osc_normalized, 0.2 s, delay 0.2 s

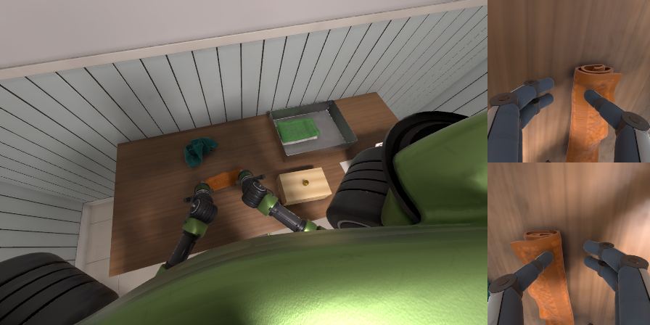R 357 -108 45, 22 0 -98, -98 0 -22, 40, tips 0 -29 146, 12 28 147, -12 28 147. L 356 81 45, 22 0 -98, 98 0 22, 40, tips 0 29 145, 12 -28 147, -12 -28 147. Base. Camera 89 -19 875, 41 -13 -90, -31 -95 0

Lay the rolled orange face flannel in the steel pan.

[0.054, 0.015, 0.021, -0.001, 0.040, 0.000, 0.18, 0.000, -0.018, 0.000, 0.000, 0.017, 0.000, 0.000, 0.022, -0.001, 0.054, -0.017, 0.021, 0.003, 0.038, 0.000, 0.18, 0.000, 0.018, 0.000, 0.000, -0.019, 0.000, 0.000, -0.019, 0.000, 0.000, 0.000, 0.000]
